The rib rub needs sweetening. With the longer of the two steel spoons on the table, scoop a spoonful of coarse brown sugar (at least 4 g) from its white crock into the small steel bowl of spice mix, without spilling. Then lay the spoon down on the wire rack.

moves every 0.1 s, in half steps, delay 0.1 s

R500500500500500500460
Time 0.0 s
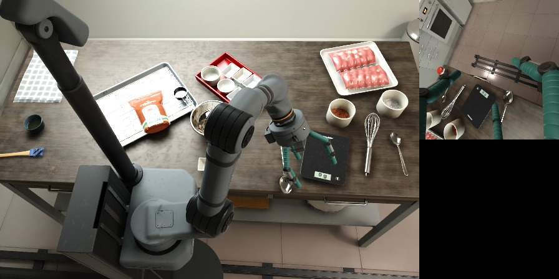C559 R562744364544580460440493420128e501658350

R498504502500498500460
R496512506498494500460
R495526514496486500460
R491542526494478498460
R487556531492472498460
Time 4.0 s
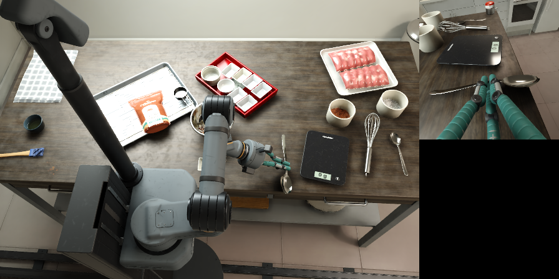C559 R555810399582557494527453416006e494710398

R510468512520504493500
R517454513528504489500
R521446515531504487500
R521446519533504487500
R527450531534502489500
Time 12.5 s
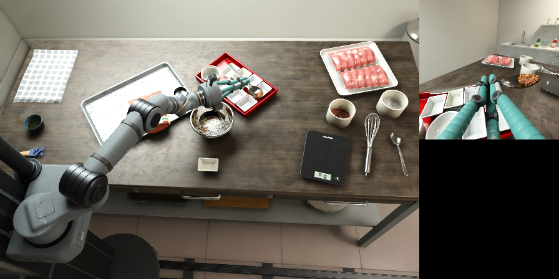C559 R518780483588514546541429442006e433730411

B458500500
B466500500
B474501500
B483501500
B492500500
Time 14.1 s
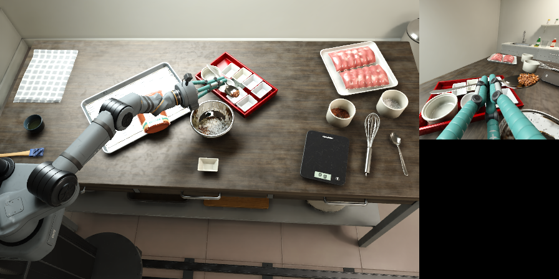C559 R498780484588514546541430442006e410730413

R473500485506500504500
R461502478508502506500
R449502468514502507500
R438504463516504509500
R434504461518504511500
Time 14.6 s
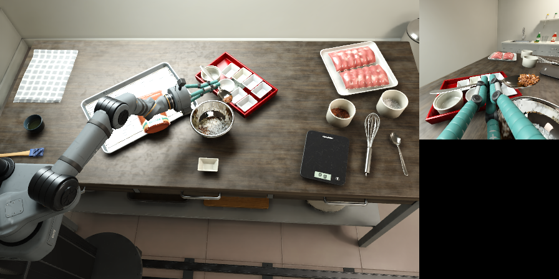C559 R489780479587514546544436437006e407725412

R438502463521504513500
R453500468523504515500
R469500477525506519500
R487500487527506521500
R502498494527506523500
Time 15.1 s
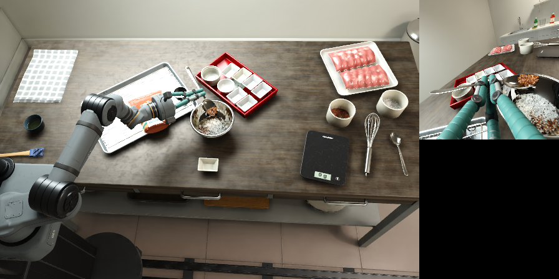C559 R475781470587517546549457424006e400717409

R512498493527508525500
R514498493527508525500
R516500491527508525500
R516502491527510525500
R520502489529510525500
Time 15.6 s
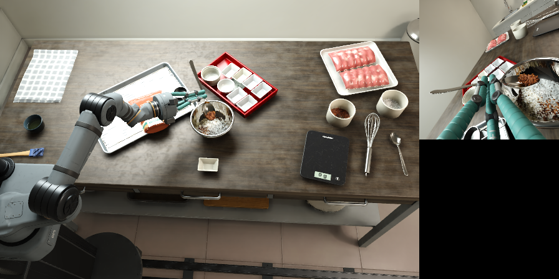C559 R477781468585525546549490413006e402712406

R521502487529510525500
R521500485527512523500
R521498485527512523500
R519498485529512523500
R519500483529514523500
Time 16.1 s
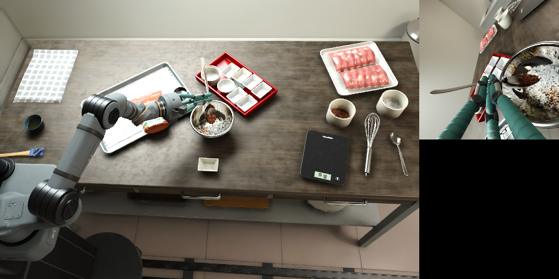C559 R483781465584532544537525411006e406709402

R521500481527514521500
R523500481527514521500
R521500479529514523500
R521498479527516523500
R521498479525516521500
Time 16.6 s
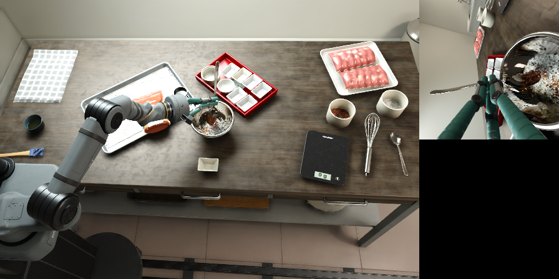C559 R488781460582538542517554418006e410707396

R517500483523514519500
R513500485519512515500
R508500492512508509500
R504500496
hold
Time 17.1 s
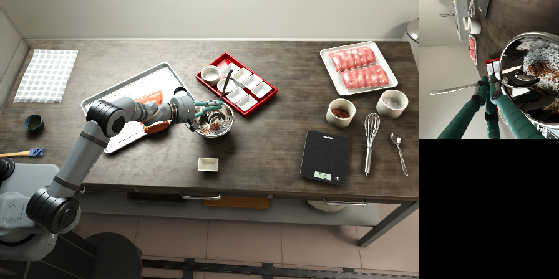C559 R493781455581543540498570429006e413705393

R500500500500500500500
hold
hold
R494488504496496498500
R486476511492492496500
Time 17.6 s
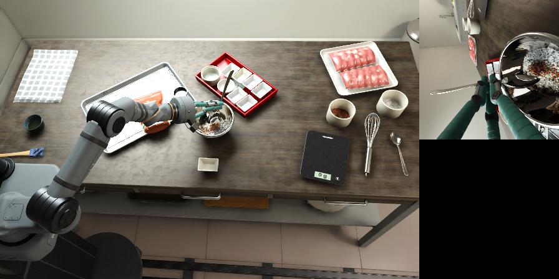C559 R493781455581543540497571429006e413706392

R475458517484486495500
R465444524478480491500
R455440528476476489500
R447448526473474487500
R433466523473474487500
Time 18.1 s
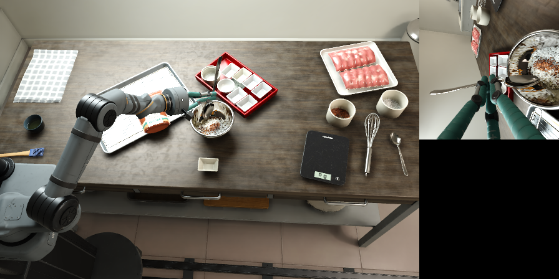C559 R485770460577545545513558420006e408694391

R417486522475474487500
R405502518475476487500
R397512514475476487500
R392518513475476487500
R392522509475476485500e447488524
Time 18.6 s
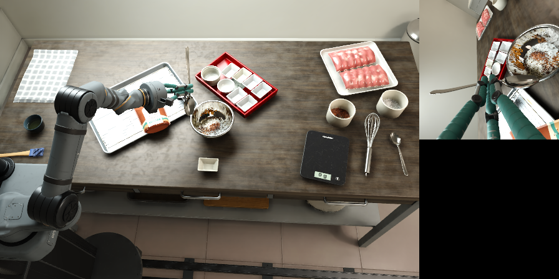C559 R462766465571547552540534415006e397685392

R390522507475474485500e445488524
R390524505475474485500
R390526503477474485500
R390524501477474485500
R390526495477474485500
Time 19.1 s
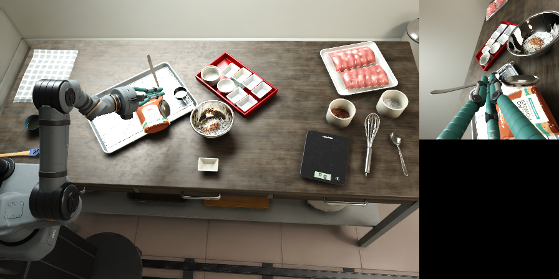C559 R432772467564550558563508423006e381683398

R392526495477476485500
R392528493477476483500
R392528491477474483500
R393530486479474483500
R399534484479474483500
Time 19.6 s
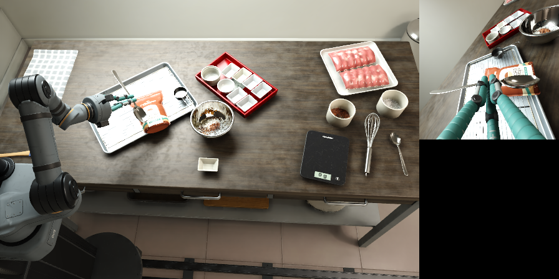C559 R401780466557553562580482442006e362684403

R413544484481474483500
R431554485481474483500
R449566484481476485500
R465572483483478487500
R480562489490484490500
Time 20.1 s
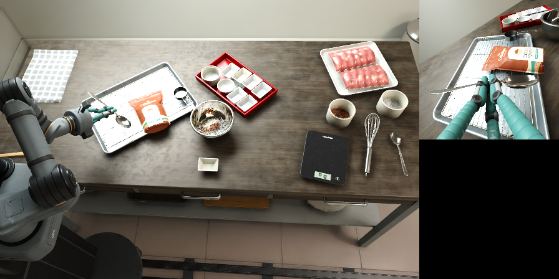C559 R380793461551556565586460467006e344693408

R490546494494490494500
R496528496
R498514498
hold
hold
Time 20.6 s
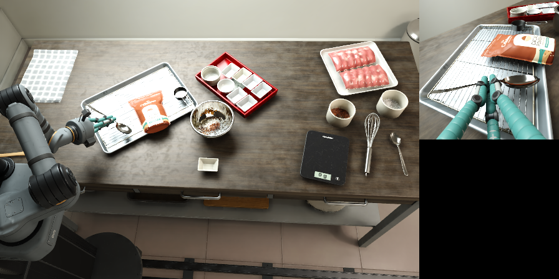C559 R377804460548557566586454477006e340704410

hold
R502500500500500500510
R502500500500500500509
hold
hold
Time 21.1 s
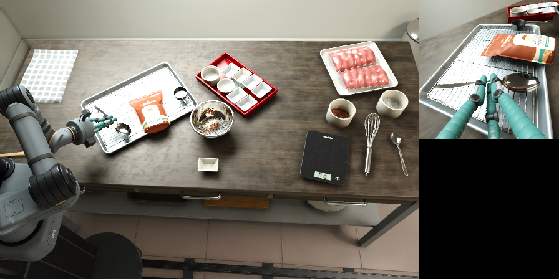C559 R377804459548557566586454477015e340704411

R498500498
R494500492500500500503
R489498484500500500509
R483490479
R483480477500500500540
